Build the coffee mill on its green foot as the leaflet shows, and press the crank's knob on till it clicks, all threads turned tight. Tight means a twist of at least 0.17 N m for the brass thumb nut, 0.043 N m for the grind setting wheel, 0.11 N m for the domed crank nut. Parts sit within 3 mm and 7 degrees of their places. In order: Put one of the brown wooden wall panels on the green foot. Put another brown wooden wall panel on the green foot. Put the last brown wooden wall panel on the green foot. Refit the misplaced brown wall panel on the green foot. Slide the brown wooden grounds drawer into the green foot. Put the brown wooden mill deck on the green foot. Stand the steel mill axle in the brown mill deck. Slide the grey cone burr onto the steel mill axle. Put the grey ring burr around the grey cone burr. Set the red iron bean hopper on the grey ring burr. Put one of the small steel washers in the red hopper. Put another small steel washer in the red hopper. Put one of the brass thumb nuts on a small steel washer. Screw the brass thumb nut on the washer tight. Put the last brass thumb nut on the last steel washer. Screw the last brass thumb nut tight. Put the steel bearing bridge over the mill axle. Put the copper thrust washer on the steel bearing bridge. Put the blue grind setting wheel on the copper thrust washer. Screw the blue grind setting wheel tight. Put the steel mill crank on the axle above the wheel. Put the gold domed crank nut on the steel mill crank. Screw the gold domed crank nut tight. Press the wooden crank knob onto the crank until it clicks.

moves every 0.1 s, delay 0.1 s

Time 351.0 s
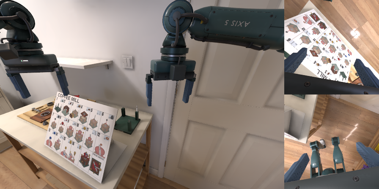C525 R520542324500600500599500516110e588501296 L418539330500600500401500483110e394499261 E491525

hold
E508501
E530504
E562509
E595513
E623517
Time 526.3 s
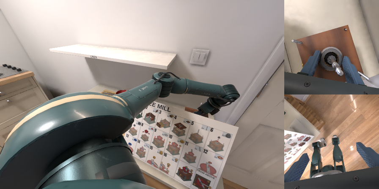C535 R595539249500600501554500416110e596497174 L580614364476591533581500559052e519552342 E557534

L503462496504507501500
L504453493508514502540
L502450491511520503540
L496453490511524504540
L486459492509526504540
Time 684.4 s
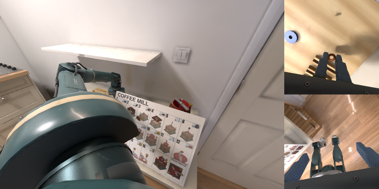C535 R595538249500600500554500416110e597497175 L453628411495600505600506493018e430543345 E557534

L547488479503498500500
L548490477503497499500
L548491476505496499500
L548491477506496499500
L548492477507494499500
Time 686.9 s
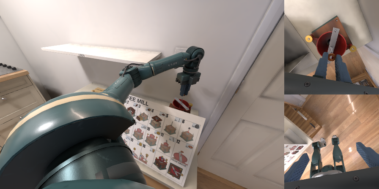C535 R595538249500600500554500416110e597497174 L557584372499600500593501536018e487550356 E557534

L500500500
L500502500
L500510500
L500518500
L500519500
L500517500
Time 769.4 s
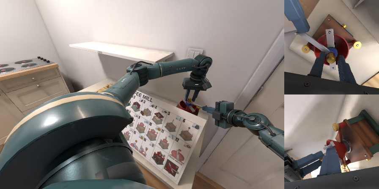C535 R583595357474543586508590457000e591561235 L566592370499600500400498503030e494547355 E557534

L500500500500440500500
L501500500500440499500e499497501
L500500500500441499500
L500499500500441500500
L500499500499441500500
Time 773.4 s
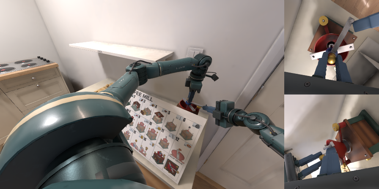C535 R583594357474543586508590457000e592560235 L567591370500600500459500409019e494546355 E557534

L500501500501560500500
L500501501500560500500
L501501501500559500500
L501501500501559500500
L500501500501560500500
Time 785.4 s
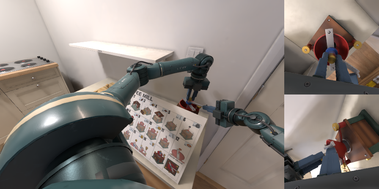C535 R583593357474543586508590457000e592560235 L567591370498600502597502475018e495547355 E557534

L500501500500560501500
L500501500500559501500
L500501500500559501500
L500501501500559501500
L500501501500559501500
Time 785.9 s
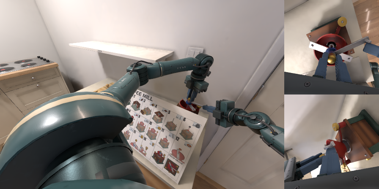C535 R583593357474543586508590457000e592560235 L567591370499600502522502402018e495546355 E557534

L500501501500559501500
L500501500500560500500
L500501500500560500500
L500501501500559501500
L500501501500559501500
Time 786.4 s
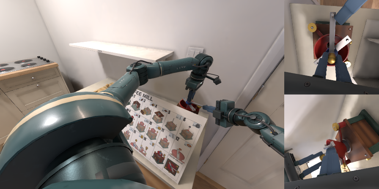C535 R583593357474543586508590457000e592560235 L567591370499600501423500436018e495546355 E557534

L500501500500559501500
L500501500500560500500
L500501500500560501500
L500501500500559501500
L500501500500558501500
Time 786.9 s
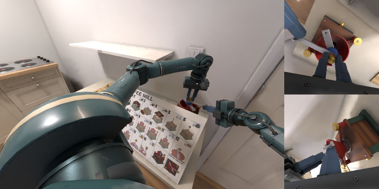C535 R583593357474543586508590457000e592560235 L567591370498600501408498539018e495546355 E557534

L500501501499554501500
L500501501499546500512
L500501500500528500500e499496501
hold
hold
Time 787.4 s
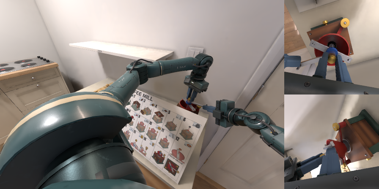C535 R583593357474543586508590457000e592560235 L567591370498600501461498592018e495545355 E557534

hold
hold
hold
hold
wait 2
L501500500500481500500
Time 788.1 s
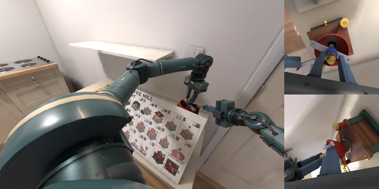C535 R583593357474543586508590457000e592560235 L567591370498600501460498592030e494544355 E557534

L501500500501462500500
L501500500501450500500
L500499500501444500500
L500500500500441499500
L500500500500441499500
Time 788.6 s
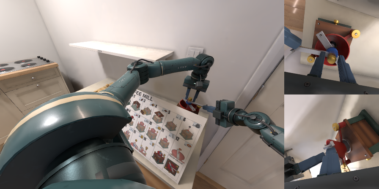C535 R583593357474543586508590457000e592560235 L567591370497600502411497546030e495545354 E557534

L500500500500441499500
L500500500501441499500
L500500500501441499500
L500500500500440499500
L500500500500440499500
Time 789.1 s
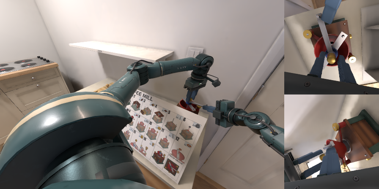C535 R583593357474543586508590457000e592560235 L567591370498600501418499443030e495546354 E557534

L500500500500441499500
L500500500500441499500
L500500500500441500500
L500500500500441500500e500498500
L500501500501441499500
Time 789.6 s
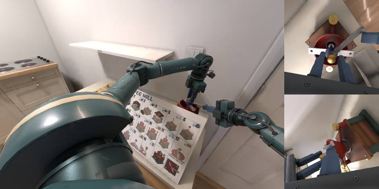C535 R583593357474543586508590457000e592560235 L567591370499600500514501401030e495547354 E557534

L500500501501441499500
L500500500500440499500
L501500500500440499500
L500500500501441500500
L500500500500441500500
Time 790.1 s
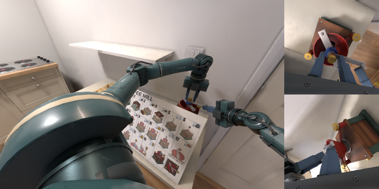C535 R583593357474543586508590457000e592560235 L567591370499600501594501467030e495547355 E557534

L500500500500441499500
L500500500501441499500
L500500500501442499500
L500500500500446499500
L500500500500454499470
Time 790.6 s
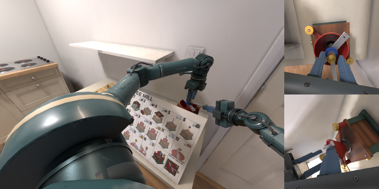C535 R583593357474543586508590457000e592560235 L567591370499600502573499568030e495548354 E557534

L500500500500473500500
L500500500500490500500
hold
hold
hold
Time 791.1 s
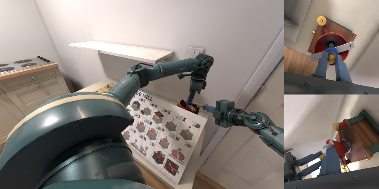C535 R583594357474543586508590457000e592560235 L567591370498600502537499593018e495549354 E557534

L500500500499518501500
L500501500499537501500
L500501500499548501500
L500501500500553501500
L500501500500556501500
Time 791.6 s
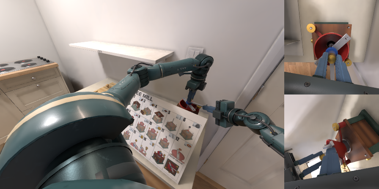C535 R583593357474543586508590457000e592560235 L567591370498600501580501560018e495548354 E557534

L500501500500557501500
L500501500500556501500e500494501
L500501500500556501500
L500501500500556501500
L500501500500557501500
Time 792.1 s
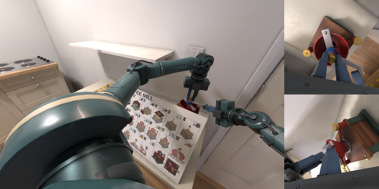C535 R583593357474543586508590457000e592560235 L567591370498600502592502462018e495546354 E557534

L500501500500557501500
L500501500500556501500
L500501500499556501500
L500501500499556501500
L500501500500556501500
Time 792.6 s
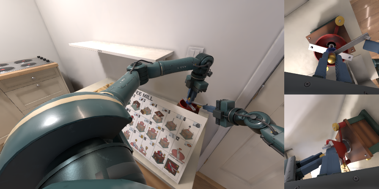C535 R583593357474543586508590457000e592559235 L567591370498600501513502401018e495545355 E557534

L500501500500557500500
L500501500500557500500
L500501500500556501500
L500501500500556501500
L500501500499557501500
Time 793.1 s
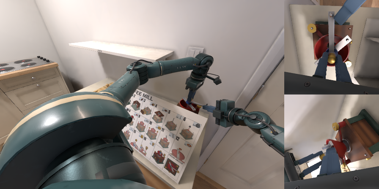C535 R583593356474543586508590457000e592560235 L567591370499600501422500438018e495545355 E557534

L500501500499558501500
L500501500500556501500
L500500500500551500500
L500500501500544500500
L501500501500527500500
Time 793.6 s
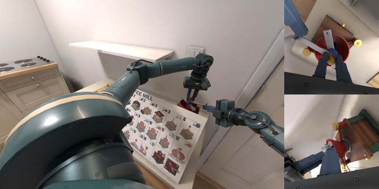C535 R583593356474543586508590457000e592560235 L567591370498600501405498531019e495545355 E557534

L501500500500511500500
hold
hold
L501500500500500500511
hold
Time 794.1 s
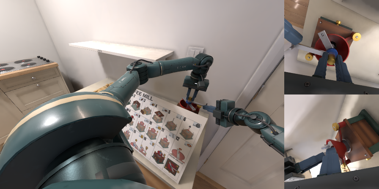C535 R583593356474543586508590457000e592559234 L567591370498600501411498546019e495545355 E557534

hold
hold
hold
hold
R503493490 L500490500
R506486480 L499480500500498500500
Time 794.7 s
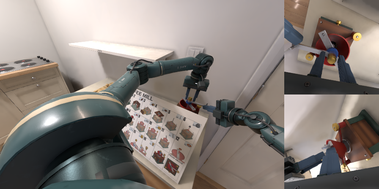C535 R583593356474543586508590457000e592559234 L567591370498600501411498546030e495545354 E557534

R508481472 L498476501501493497500
R507480468498499499500 L495480504502487495513
R506478462493498498500 L490488508503480493500
R504476456488496496500 L486496510505474491500e470497506
R503475450484495494500 L482504512507472491500e467502506
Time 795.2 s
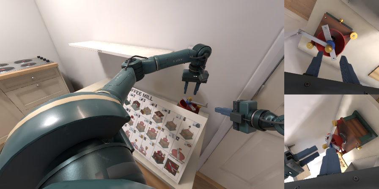C535 R587582339474549583511587452000e604547220 L564581373506600506403504524043e490542356 E557534

R503475448483494493500 L479510513508472491500e465505504
R503475447482494493500 L475516515510473492500
R503475447482494493500e500461473 L471520517511473492500
R504473447483494493500 L467524519512473492500
R504474447483494492500 L463526521513473492500
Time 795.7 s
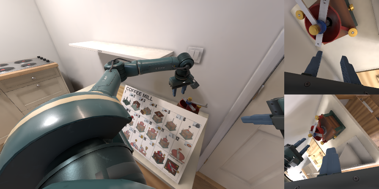C535 R589568311475575562526566430000e608525204 L551589381513595530405520476043e471544358 E557534

R504474447483494492500 L460526523512474492500
R505473446483494492500 L458526524510476491500
R505473446483494492500 L456524526506477490500
R505473446483495492540e489475479 L455521527503478489500
R506472446483495492540e488476479 L454517527499479487500
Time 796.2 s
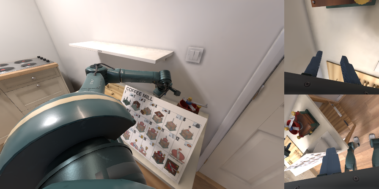C535 R591554283483592534541538417000e605511190 L528603394509586551430542442043e451548355 E557534

R506472446483494491540e489480479 L452514526495480487500
R506472446484494491540e489482480 L452512525491480487500
R506473449485495492540e489484480 L452512524488481487500
R505478458487496494534e490488485 L452511525486481488500
R504484470491497495500 L453512526485481490500
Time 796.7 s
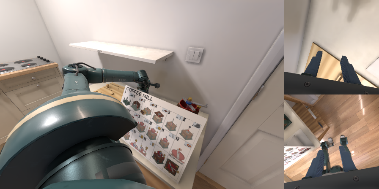C535 R595540255496600507552508415040e599501178 L502610407512590543467544416043e434545347 E557534

R502491485495498497500 L454514525483480492500
R501497495 L454516522482479494500
L452519516482478496500
L449520511482478500500
L447517510483478504500
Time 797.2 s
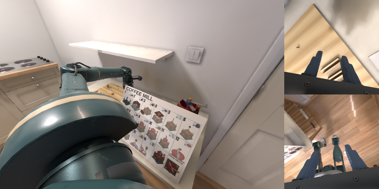C535 R595537249500600501554501416060e597498175 L476619418511598517508516402043e432544346 E557534

L450514510484479506500
L459508510489485506500
L470503509494491506500
L483500505
L494500502
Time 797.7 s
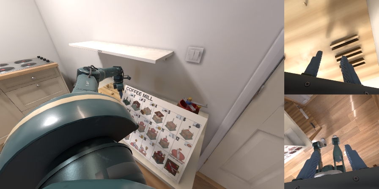C535 R595537249500600501554501416060e597498175 L455623422501600497535497406043e443549351 E557534

hold
hold
hold
B499502499
B497505498
B495509497
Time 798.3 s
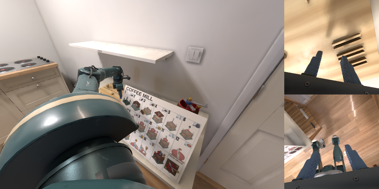C535 R595537249500600501554501416060e597498175 L454623422500600498535498406043e443550352 E557534

R499499501 B494513497
B492517496
B490521494
B489524493
B488526492
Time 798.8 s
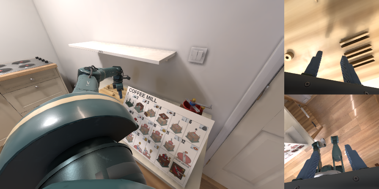C535 R595537249500600501554501416060e597498175 L454623422500600498535498406043e443550352 E557534

B486529492
B485531491
B484533490
B483535489
B482537489
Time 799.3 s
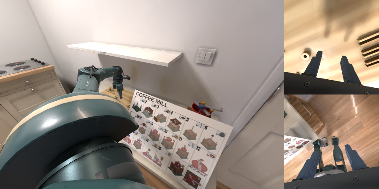C535 R595537249500600501554501416060e597498175 L454623422500600498535498406043e443550352 E557534

B482538489
B482539489
B482540489
B481539488
B481539488
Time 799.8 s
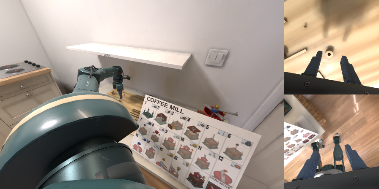C535 R595537249500600501554501416060e597498175 L454623422500600498535498406043e443550352 E557534

R500500499 B482538489
B483537490
B483535490
B484533490
B485531491
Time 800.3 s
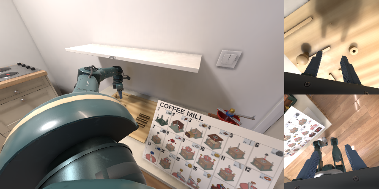C535 R595537249500600501554501416060e597498175 L454623422500600498535498406043e443550351 E557534

B486529492
B488526492
B489523493
B491519494
B492516495
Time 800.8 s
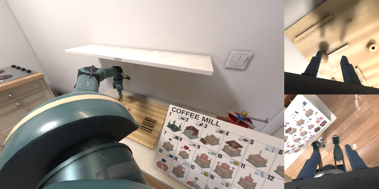C535 R595537249500600501554501416060e597498175 L454623422500600498535498406043e443550351 E557534

B494513496
B496509498
B498505499
hold
hold
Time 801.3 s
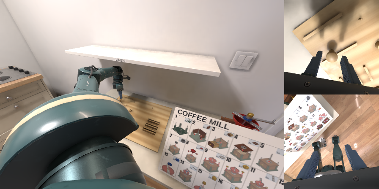C535 R595537249500600501554501416060e597498175 L454623422500600498535498406043e443550351 E557534

hold
hold
Re501496499 L495504497501500501500e496494498
L491509494
L493513495501499501500
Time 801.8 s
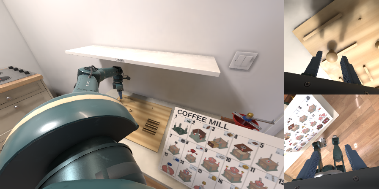C535 R595538249500600501554501416060e597498175 L454624422500600498535499406043e442549351 E557534

L498516498
L500515500
L500512500
L500506500
hold
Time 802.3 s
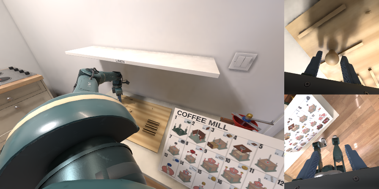C535 R595538249500600501554501416060e598499175 L452632421499600499535500406043e443551351 E557534

hold
L500500500500500500460
L500500500500500500460
L500500500500500500462
hold
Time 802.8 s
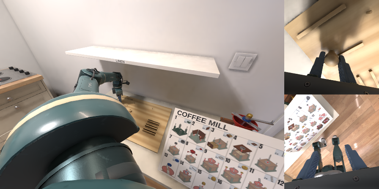C535 R595538249500600501554501416060e598499175 L452633421499600499535500406030e443552351 E557534

hold
hold
L500488499
L500477495500497500500
L500476480500486499500
L500482465500477499500
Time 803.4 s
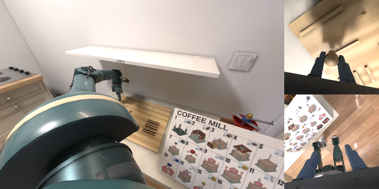C535 R595538249500600501554501416060e597499175 L452627419499600499539500408029e440549350 E557534

L499487465499477500500
L500491473499483500500
L501496485499490500500
L500499495
hold
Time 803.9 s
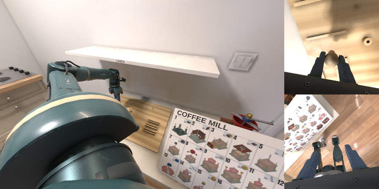C535 R595538249500600501554501416060e598499175 L452622405499600499565500424029e425541341 E557534

hold
hold
B501498500
B504494500
B507489500
B509485500
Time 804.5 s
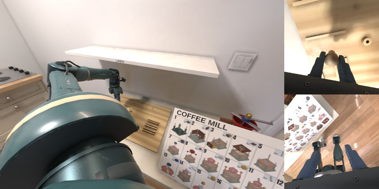C535 R595538249500600501554501416060e598499174 L452622405499600499565499424029e426541341 E557534

B511481500
B513477501
B515473501
B517470501
B519468500
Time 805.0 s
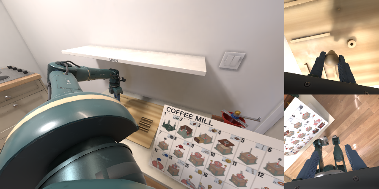C535 R595538249500600501554501416060e598499174 L452622405499600499565500424029e425541341 E557534

B521466500
B521464501
B522463501
B522462501
B523462501
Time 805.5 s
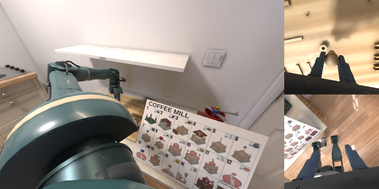C535 R595538249500600501554501416060e598499175 L452622406499600499565500424029e425541341 E557534

B522462501
B522463500
B521464500
B520466501
B519468501
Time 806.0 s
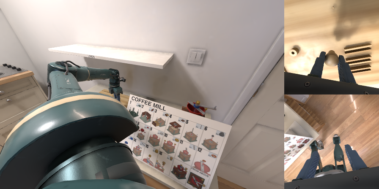C535 R595538249500600501554501416060e598499175 L452622406499600499565500424029e425541341 E557534

B517471500
B515474500
B513477501
B511481501
B509485500
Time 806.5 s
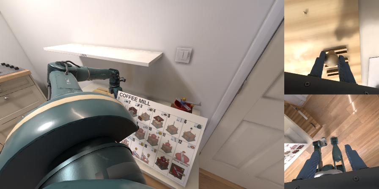C535 R595538249500600501554501416060e597499175 L452622406499600499565500424029e425541341 E557534

B507490500
B504494500
hold
hold
hold
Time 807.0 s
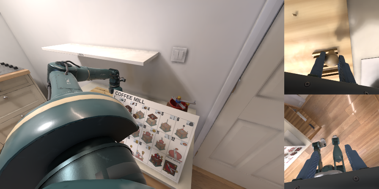C535 R595538249500600501554501416060e597499175 L452622406499600499565500424029e425541341 E557534

hold
hold
hold
L513503502502500500500
L527506503504500500500
L542504502508498500500
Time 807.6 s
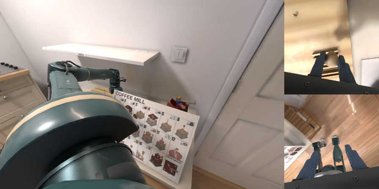C535 R595538249500600501554501416060e598499175 L453622406499600500565501424029e426541342 E557534

L549500499512495500500
L553496493512492499500
L553493489510490498500
L552492484509489497500
L550492479508489497500
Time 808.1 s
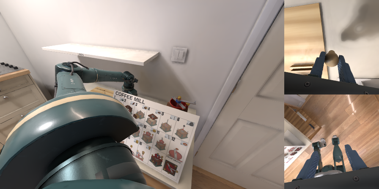C535 R595538249500600501554501416060e598499175 L479622404498598518573514433029e430543345 E557534

L547491474506489497500
L545490472505489497500
L544488470504490496500
L543485470503491495500
L541479471501490494500
